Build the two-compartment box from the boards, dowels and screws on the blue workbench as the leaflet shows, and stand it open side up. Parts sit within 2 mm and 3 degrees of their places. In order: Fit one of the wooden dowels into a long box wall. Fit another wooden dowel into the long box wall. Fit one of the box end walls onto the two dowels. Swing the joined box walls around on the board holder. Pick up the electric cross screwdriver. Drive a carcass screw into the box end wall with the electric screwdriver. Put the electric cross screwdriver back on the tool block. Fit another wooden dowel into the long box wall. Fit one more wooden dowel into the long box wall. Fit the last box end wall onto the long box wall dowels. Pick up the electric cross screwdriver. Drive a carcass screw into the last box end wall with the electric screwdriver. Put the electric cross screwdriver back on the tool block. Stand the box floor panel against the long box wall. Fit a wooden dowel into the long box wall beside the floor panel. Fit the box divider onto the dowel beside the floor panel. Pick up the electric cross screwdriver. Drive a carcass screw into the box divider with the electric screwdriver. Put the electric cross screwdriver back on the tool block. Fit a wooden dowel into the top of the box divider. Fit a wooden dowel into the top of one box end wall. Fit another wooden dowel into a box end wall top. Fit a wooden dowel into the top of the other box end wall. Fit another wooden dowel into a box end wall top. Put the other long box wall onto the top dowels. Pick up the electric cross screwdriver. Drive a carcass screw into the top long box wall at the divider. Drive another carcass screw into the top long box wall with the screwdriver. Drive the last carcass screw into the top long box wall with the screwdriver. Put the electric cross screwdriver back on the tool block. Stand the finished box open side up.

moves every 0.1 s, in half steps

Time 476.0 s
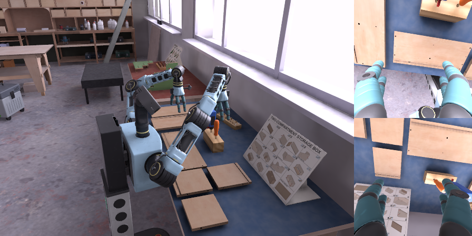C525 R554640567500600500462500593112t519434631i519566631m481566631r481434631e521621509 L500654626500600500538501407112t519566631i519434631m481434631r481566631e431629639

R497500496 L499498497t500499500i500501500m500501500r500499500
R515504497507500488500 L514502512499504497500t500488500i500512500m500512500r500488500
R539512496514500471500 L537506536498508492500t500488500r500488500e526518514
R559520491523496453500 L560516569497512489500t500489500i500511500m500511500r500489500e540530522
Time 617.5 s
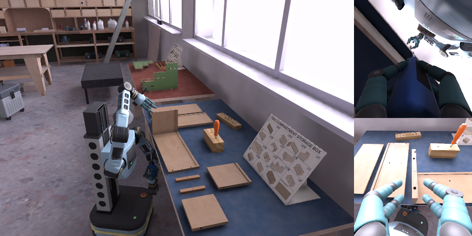C525 R457663643571567521528500404040t518472631i519528631m481528631r481472631e418674573 L452779638502400501441498419016t520515628i519483629m481484630r481516630e446800707

Li505551445m504550444r504450442
Li505551445m504550444r504450442
Li505551445m504550444r504450442
Li505551445m504550444r504450442
Li505551445m504550444r504450442
Li505551445m504550444r504450442
Li505551445m504550444r504450442
Li505551445m504550444r504450442
Li505551445m504550444r504450442
Li505551445m504550444r504450442
Li505551445m504550444r504450442
Li505551445m504550444r504450442
Li505551445m504550444r504450442
Li505551445m504550444r504450442
Li505551445m504550444r504450442
Li505551445m504550444r504450442
R502502501 Li505551445m504550444r504450442
R518518505 Li505551445m504550444r504450442
R537536511t500504500i500496500m500495500r500505500 Li505551445m504550444r504450442
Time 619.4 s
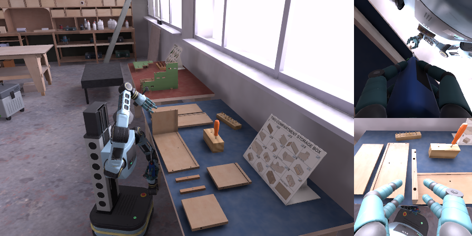C525 R458664644571567521528500404040t518472631i519528631m481528631r481472631e418674572 L452779638502400501441498419016t520515628i519483629m481484630r481516630e446800707

R550546513500498500500 Li505551445m504550444r504450442
R551548514t500504500i500496500m500496500 Li505551445m504550444r504450442
R545544513t500505499i500492499m500492498r500509498 Li505551445m504550444r504450442
R541540513t500518494i500473490m500473489r500527489 Li505551445m504550444r504450442
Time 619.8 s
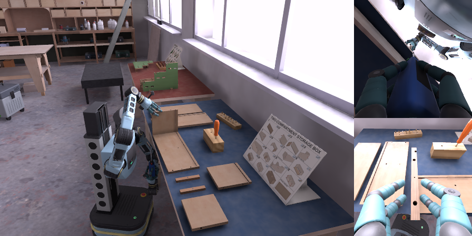C525 R467672646571567521529500404026t518479630i519521630m481520630r481481630e423676571 L452779638502400501441498419016t520515628i519483629m481484630r481516630e446800707

R536534513t500505499i500492498m500491498r500509498 Li505551445m504550444r504450442
R530530512t500495502i500507502m500507502r500492502 Li505551445m504550444r504450442
R524524511t500489504i500512504m500512504r500488504 Li505551445m504550444r504450442
R512512507t500493502i500511503m500511503 Li505551445m504550444r504450442
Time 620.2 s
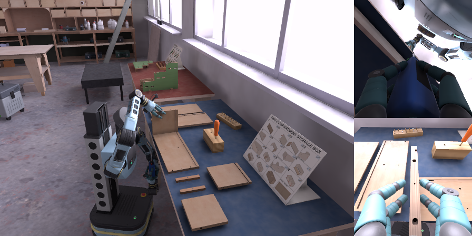C525 R472677648571567521529500404026t518479631i519520630m481520630r481481630e427678570 L452779638502400501441498419016t520515628i519483630m481484630r481516630e446800707

R500502500501500498500t500498501i500504501m500504501r500496501 Li505551445m504550444r504450442
Ri500499500m500500499 Li505551445m504550444r504450442
Ri500498500 Li505551445m504550444r504450442
Rm500499500 Li505551445m504550444r504450442
Rt500506500i500494500m500495501r500506500 Li505551445m504550444r504450442
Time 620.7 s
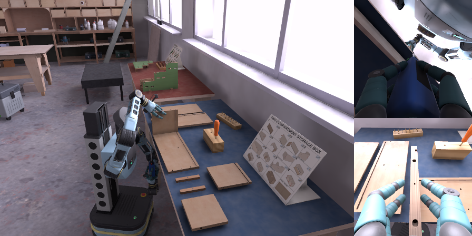C525 R473677648572566522529500404031t518477632i519523631m481524631r481477631e427678570 L452779638502400501441498419016t520515628i519483629m481484630r481516630e446800707

Rm500496501 Li505551445m504550444r504450442
Rt500506500i500494500m500495500r500506500 Li505551445m504550444r504450442
Rt500506500i500494500m500494500r500506500 Li505551445m504550444r504450442
Rt500506500i500494500m500494500r500506500 Li505551445m504550444r504450442
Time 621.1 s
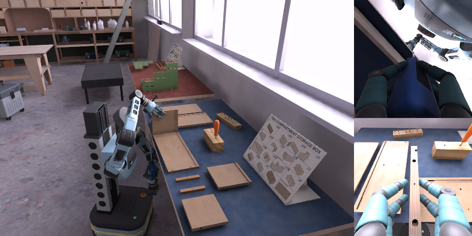C525 R473677648572566522529500404017t518484632i519517632m481518632r481483631e427678570 L452779638502400501441498419016t520515628i519483629m481484630r481516630e446800707

Rt501506500i500499500m500494500r500506500 Li505551445m504550444r504450442
Rt501506499m500499499r500506499 Li505551445m504550444r504450442
Rt500501499r500503499 Li505551445m504550444r504450442
Rt500518491i500470485m500470485r500526486 Li505551445m504550444r504450442
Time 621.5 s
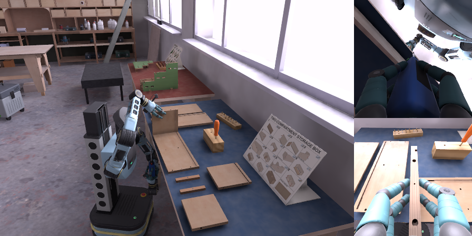C525 R473677648572566522529500404013t519489632i519518632m481517632r481488631e427678570 L452779638502400501441498419016t520515628i519483629m481484630r481516630e446800707

Rt500532477i500450460m500451460r500544462 Li505551445m504550444r504450442
Rt500540464i500446437m500446438r500550439 Li505551445m504550444r504450442
Ri500447439 Li505551445m504550444r504450442
Rt500539466i500448438m500448439r500549440 Li505551445m504550444r504450442
Li505551445m504550444r504450442
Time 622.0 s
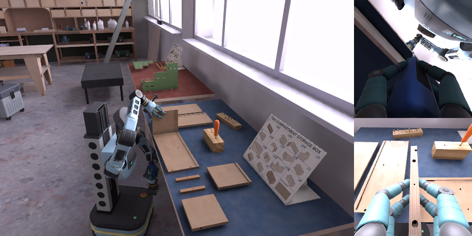C525 R473677648572567521529500404007t519491630i519514631m481514631r481491630e427678570 L452779638502400501441498419016t520515628i519483629m481484630r481516630e446800707

Li505551445m504550444r504450442
Li505551445m504550444r504450442
Li505551445m504550444r504450442
Li505551445m504550444r504450442
Li505551445m504550444r504450442
R489498496500498500500 Li505551445m504550444r504450442
R477498492500494500500 Li505551445m504550444r504450442
R466498486500490500500 Li505551445m504550444r504450442
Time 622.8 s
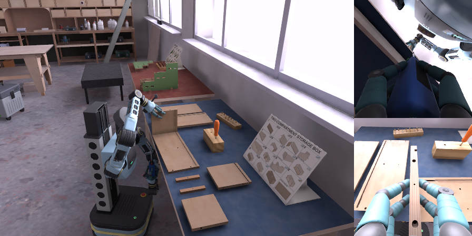C525 R471677647571567522530500405007t519491630i519514631m481514631r481491630e427678569 L452779639502400501441498419016t520515628i519483629m481484630r481516630e446800707

R459498482503488499500 Li505551445m504550444r504450442
R458498482502488501500 Li505551445m504550444r504450442
R458498482500490500500 Li505551445m504550444r504450442
R458498482500490500500 Li505551445m504550444r504450442
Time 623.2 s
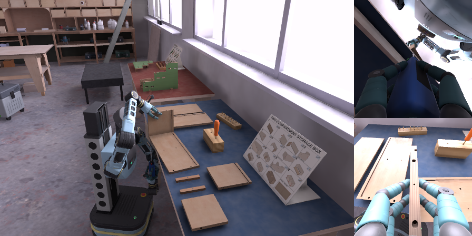C525 R466677645570567526536500407007t519491630i519514631m481514631r481491630e426678564 L452779639502400501441498419016t520515628i519483630m481484630r481516630e446800707

R458498482500490500500 Li505551445m504550444r504450442
R459498480500488500500 Li505551445m504550444r504450442
R459498480500488500500 Li505551445m504550444r504450442
R459498480502490501500 Li505551445m504550444r504450442
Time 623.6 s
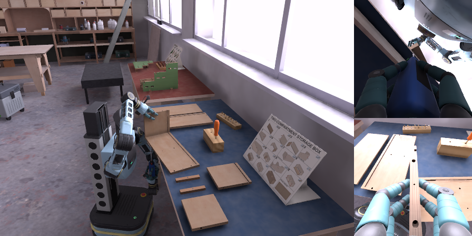C525 R459677642568567531542500409007t519491630i519514631m481514631r481491630e425679560 L452779639502400501441498419016t520515628i519483629m481484630r481516630e446800707

R459498480503490499500 Li505551445m504550444r504450442
R460498481500490500500 Li505551445m504550444r504450442
R459498480500490500500 Li505551445m504550444r504450442
R465498481500492500500 Li505551445m504550444r504450442
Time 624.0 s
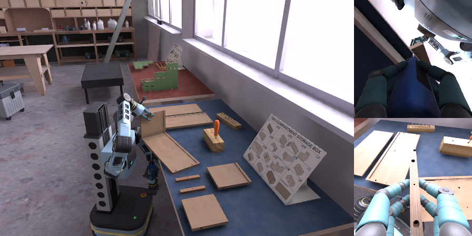C525 R453677639566567535548499412007t519491630i519514631m481514631r481491630e424680556 L452779639502400501441498419016t520515628i519483630m481484630r481516630e446800707

R472498485502494501500 Li505551445m504550444r504450442
R482498490502496501500 Li505551445m504550444r504450442
Li505551445m504550444r504450442
Li505551445m504550444r504450442
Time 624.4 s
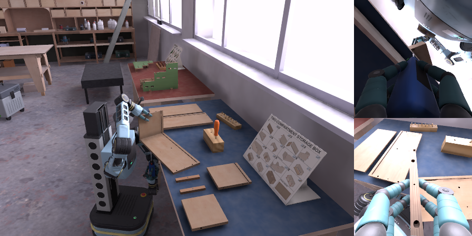C525 R450677638564567537551500414007t518490630i519514631m481514631r481491630e424681553 L452779638502400501441498419016t520515628i519483630m481484630r481516630e446800707

Rt500539467m500447438r500548441 Li505551445m504550444r504450442
Li505551445m504550444r504450442
Li505551445m504550444r504450442
Li505551445m504550444r504450442
Li505551445m504550444r504450442
Li505551445m504550444r504450442
Li505551445m504550444r504450442
Li505551445m504550444r504450442
Li505551445m504550444r504450442
Li505551445m504550444r504450442
Rt500539468r500548442 Li505551445m504550444r504450442
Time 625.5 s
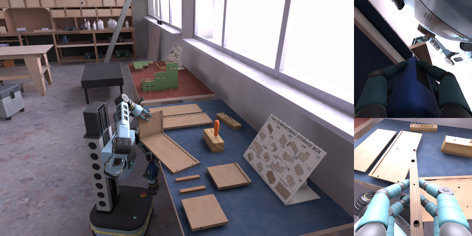C525 R450677638564567537551500414007t518490630i519514631m481514631r481491630e424681553 L452779638502400501441498419016t520515628i519483629m481484630r481516630e446800707

L498482499i505551445m504550444r504450442
L498462499i505551445m504550444r504450442
L499444497i505551445m504550444r504450442
L499436497i505551445m504550444r504450442
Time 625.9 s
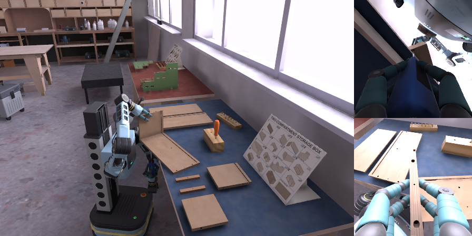C525 R450677638564567537551500414007t518490630i519514631m481514631r481491630e424681553 L452773638502400501441498419016t520515628i519483630m481484630r481516630e447800708

L499442497501500498500i505551445m504550444r504450442
L499452497i505551445m504550444r504450442
L498466499i505551445m504550444r504450442
Li505551445m504550444r504450442
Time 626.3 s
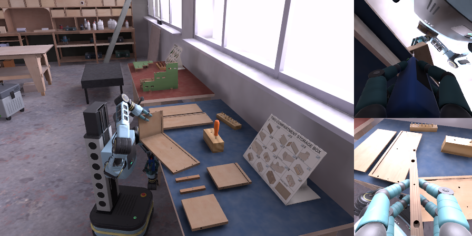C525 R450677638564567537551500414007t518490630i519514631m481514631r481491630e424681553 L452766638502400501441499419016t520515628i519483630m481484630r481516630e448798710

Li505551445m504550444r504450442
Li505551445m504550444r504450442
Li505551445m504550444r504450442
Li505551445m504550444r504450442
Li505551445m504550444r504450442
Li505551445m504550444r504450442
Li505551445m504550444r504450442
Li505551445m504550444r504450442
Li505551445m504550444r504450442
Rt500538469i500449437m500448437 Li505551445m504550444r504450442
Li505551445m504550444r504450442
Li505551445m504550444r504450442
L500498500i505551445m504550444r504450442
Li505551445m504550444r504450442
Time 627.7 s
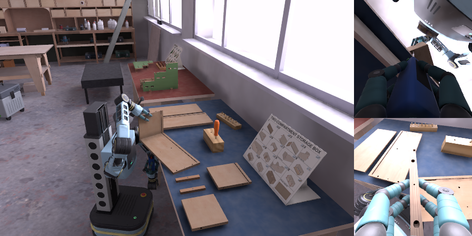C525 R450677638564567537551500414007t518490630i519514631m481514631r481491630e424681553 L452766638501400501441499419016t520515628i519483630m481484630r481516630e449798711

Li505551445m504550444r504450442
Li505551445m504550444r504450442
L498498499i505551445m504550444r504450442
Li505551445m504550444r504450442
Li505551445m504550444r504450442
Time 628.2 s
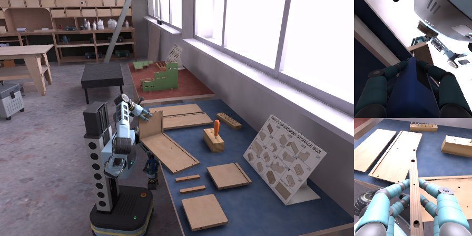C525 R450677638564567537551500414007t518490630i519514631m481514631r481491630e424681553 L452766638501400501441499419016t520515628i519483630m481484630r481516630e449798711

L498496499i505551445m504550444r504450442
L500488500i505551445m504550444r504450442
L500480500i505551445m504550444r504450442
L499478502i505551445m504550444r504450442
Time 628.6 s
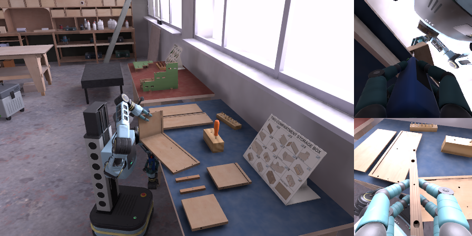C525 R450677638564567537551500414007t518490630i519514631m481514631r481491630e424681553 L452764638502400501441499419016t520515628i519483630m481484630r481516630e449798711

L499480502i505551445m504550444r504450442
L498482499i505551445m504550444r504450442
L498484499i505551445m504550444r504450442
L498484499i505551445m504550444r504450442
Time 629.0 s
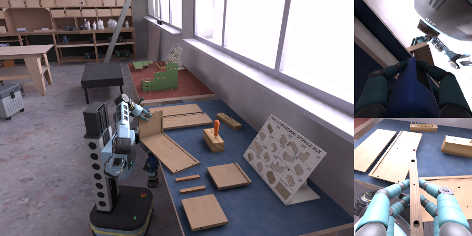C525 R450677638564567537551500414007t518490630i519514631m481514631r481491630e424681553 L452762638501400501441499419016t520515628i519483630m481484630r481516630e449797712

L498486499i505551445m504550444r504450442
Li505551445m504550444r504450442
L498494499i505551445m504550444r504450442
Li505551445m504550444r504450442
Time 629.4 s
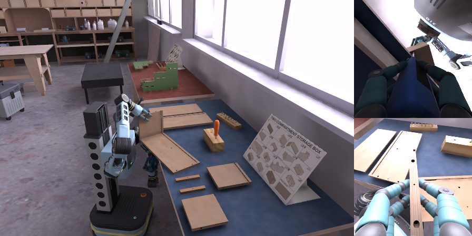C525 R450677638564567537551500414007t518490630i519514631m481514631r481491630e424681553 L452760638501400501441499419016t520515628i519483630m481484630r481516630e449797712

Li505551445m504550444r504450442
Li505551445m504550444r504450442
Rt500538470 Li505551445m504550444r504450442
L499488502i505551445m504550444r504450442
L499478502i505551445m504550444r504450442
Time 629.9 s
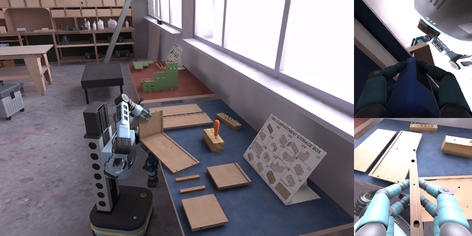C525 R450677638564567538551500414007t518490630i519514631m481514631r481491630e424681553 L452760638501400500441499419016t520515628i519483630m481484630r481516630e449797712

L497476501i505551445m504550444r504450442
Li505551445m504550444r504450442
L498492499i505551445m504550444r504450442
Li505551445m504550444r504450442
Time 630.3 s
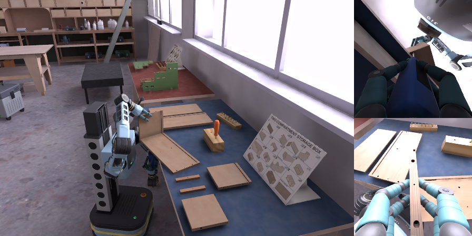C525 R450677638564567538551500414007t518490630i519514631m481514631r481491630e424681553 L452757638501400501441499419016t520515628i519483630m481484630r481516630e450797713

Li505551445m504550444r504450442
Li505551445m504550444r504450442
R496500498 Li505551445m504550444r504450442
R496506498 L498494499i505551445m504550444r504450442
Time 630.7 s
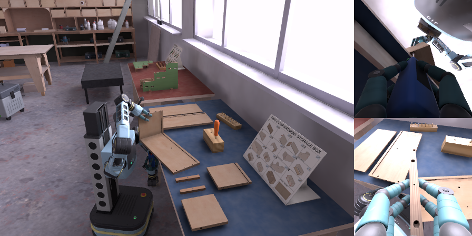C525 R450677638564567538551500414007t518490630i519514631m481514631r481491630e424681553 L452757638501400501441499419016t520515628i519483630m481484630r481516630e450797713

R496512498e495502493 L498492499i505551445m504550444r504450442
R496516500e496502491 L498490499i505551445m504550444r504450442
R498520499 L500488500i505551445m504550444r504450442
R500520500t501540466i500448440m500448439r500548441 L500484500i505551445m504550444r504450442
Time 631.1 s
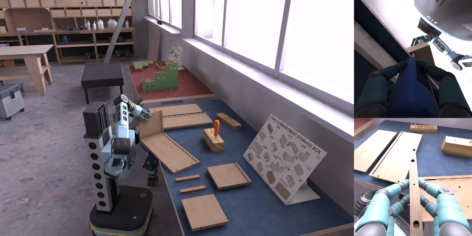C525 R449678637565566538551500414007t518490630i519513630m481514631r481491630e423681552 L452757638501400500441499419016t520515628i519483629m481484629r481516630e450797713

L500482500i505551445m504550444r504450442
Lt498463472i500551447m500550447r500449446
hold
L498484499500500500500
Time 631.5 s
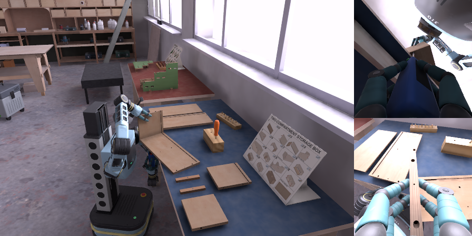C525 R450678637565566538551500414007t519490629i519514631m481514631r481491630e423681552 L452757638502400501441499419015t522514628i519483629m481484629r481516630e450797713

hold
hold
hold
L498482499
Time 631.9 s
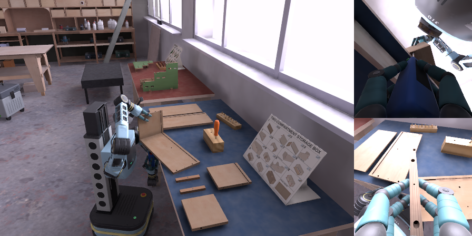C525 R449678637565566538551500414007t519490629i519514631m481514631r481491630e423681552 L452757638502400501441498420015t522514628i519482630m481485629r481516630e450797713

L498480499
hold
L498480499
L498478499
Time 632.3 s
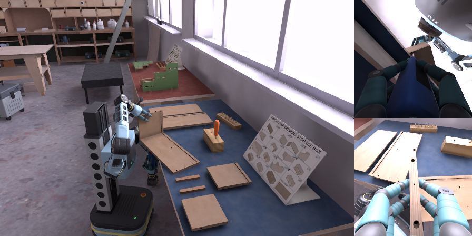C525 R450678637565566538551500414007t519490629i519514631m481514631r481491630e423681552 L452756638502400501440498420015t522514628i519482629m481485629r481516630e450797713

hold
hold
L500480500
L500480500
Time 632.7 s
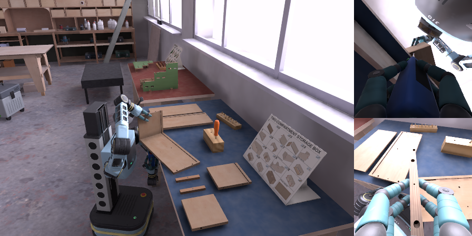C525 R449678637565566538551500414007t519490629i519514631m481514631r481491630e423681552 L452756638502400500440499420015t522514628i519482630m481485629r481516630e450797713

L500480500
hold
L498480499
L498480499
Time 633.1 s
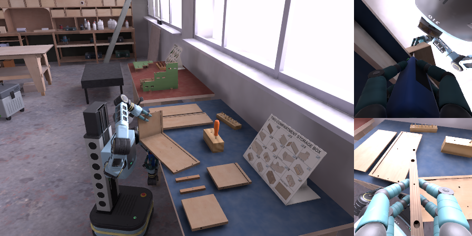C525 R450678637565566538551500414007t519490629i519514631m481514631r481491630e423681552 L452755638502400500440499420015t522514628i519482630m481485629r481516630e450796713

L498480499
hold
L498480499
hold
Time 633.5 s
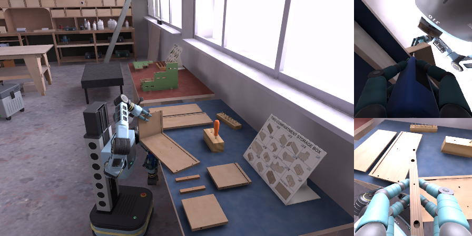C525 R450678637565566538551500414007t519490629i519514631m481514631r481491630e423681552 L452755638502400500440499420015t522513628i519482630m481485629r481516630e450796713

L498480499
L500480500
L500480500
hold
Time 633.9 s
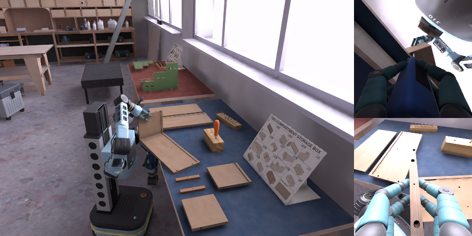C525 R450678637565566538551500414007t519490629i519514631m481514631r481491630e423681552 L452755638502400500440499420015t522513628i519482630m481485629r481516630e450796713

L498480499
hold
L498480499
hold
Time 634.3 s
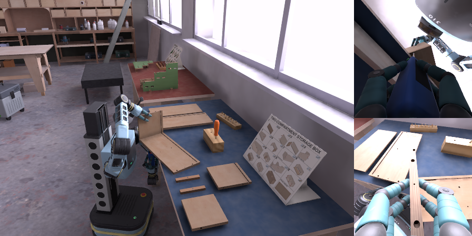C525 R450678637565566538551500414007t519490629i519514631m481514631r481491630e423681552 L452754638502400500440499420015t522513628i519482630m481485629r481516630e450796713

L498480499
hold
L500480500
L500480500
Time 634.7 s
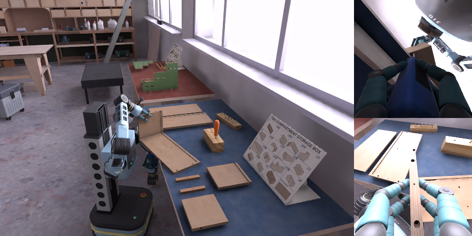C525 R449678637565566538551500414007t519490629i519514631m481515631r481491630e423681552 L452754638502400500440499420015t522513627i519482630m481485629r481516630e450796713

hold
L498480499
L498480499
L498480499
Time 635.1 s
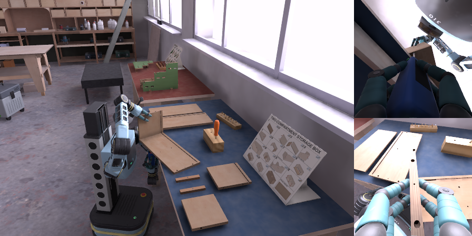C525 R449678637565566538551500414007t519490629i519514631m481515631r481491630e423681552 L452754638502400500440499420015t522513627i519482630m481485629r481516630e451796713

hold
L500480500
L500480500
hold
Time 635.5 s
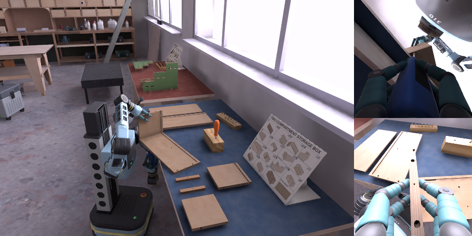C525 R449678637565566538551500414007t519490629i519514631m481515631r481491630e423681552 L452753638501400500440499420015t522513627i519482630m481485629r481516630e451796713

L498480499
L498480499
L498480499
hold
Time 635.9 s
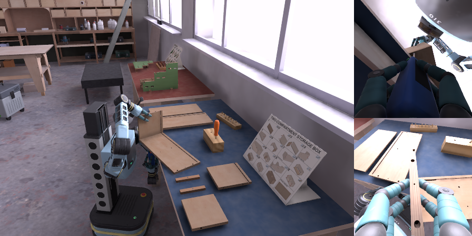C525 R449678637565566538551500414007t519490629i519514631m481515631r481491629e423681552 L452753638501400500440499420015t522513627i519482630m481485629r481516630e451796714

L498478499
hold
hold
hold
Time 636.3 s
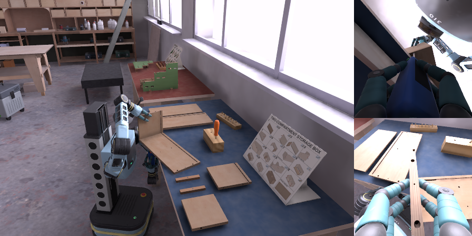C525 R449678637565566538551500414007t519490629i519514631m481515631r481491629e423681552 L452753638501400500440499420015t522513627i519482630m481485629r481516630e451796713

hold
hold
hold
L500480500
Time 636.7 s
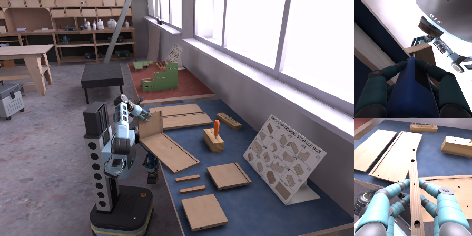C525 R449678637565566538551500414007t519490629i519514631m481515631r481491629e423681552 L452753638502400500440499420015t522513627i519482630m481485629r481516630e451796713

hold
hold
hold
L498478499
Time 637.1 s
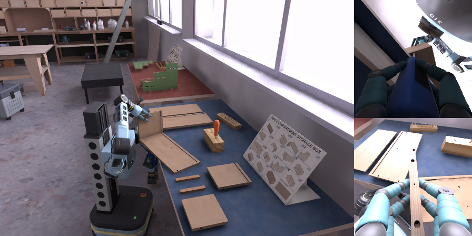C525 R449678637565566538551500414007t519490629i519514631m481515631r481491629e423681552 L452753638501400500439499421015t522513627i519482630m481485629r481516630e451796714

hold
hold
hold
R504512502 L500486500500496500500
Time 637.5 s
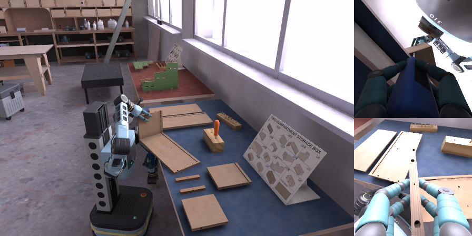C525 R449678637565566538551500414007t519490629i519514631m481515631r481492629e423681552 L452753638501400500439499421015t522513627i519482630m481485629r481516630e451796714

R504508502 L497494501500498500500
R504502502 L497502501
R504498502 L497514501500500500500
R504496502 L497534501
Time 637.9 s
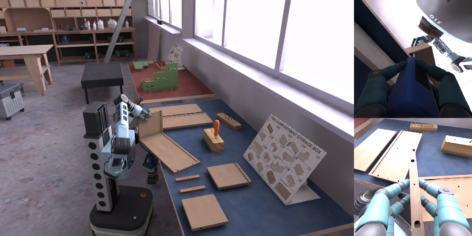C525 R449678637565567538551500414007t519490629i519514631m481515631r481491630e423681553 L452754638502400500439499421015t522513627i519482630m481484629r481516630e451796714

L499556502
L500568500
L498572499
L497562501
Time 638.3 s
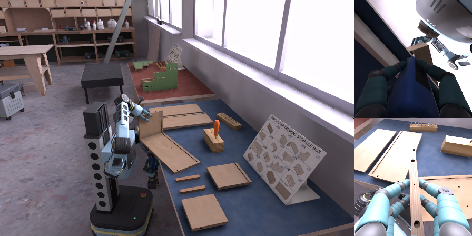C525 R450677637565567537550500414007t519490629i519514631m481515631r481491630e423681553 L452763638501400500439499421015t522513627i519482630m481484629r481516630e448798712

L497548501
L497528501
hold
hold
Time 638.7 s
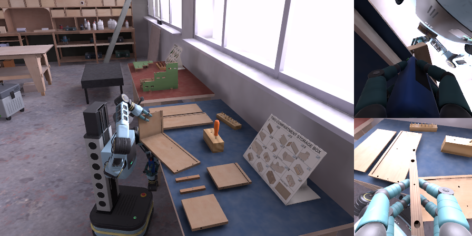C525 R450677637565567537550500414007t519490629i519514631m481515631r481491630e423681553 L452770638501400500439499421015t522513627i519482630m481484629r481516630e447799710

hold
L500498500
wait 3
R496496498
hold
hold
R507496504500504500500
R519496508500508500500
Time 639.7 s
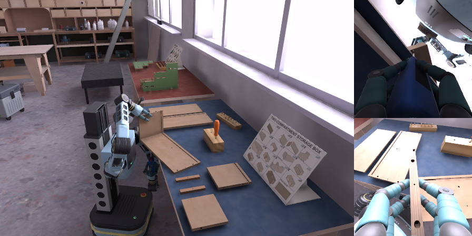C525 R451677638565567537550500413007t519490629i519514631m481515631r481491630e423681553 L452770638502400500439499421015t522513627i519482630m481484629r481516630e447799710

R527496513500510500500
R531496515502510501500
R532496513503512499500
R532498513503512499500
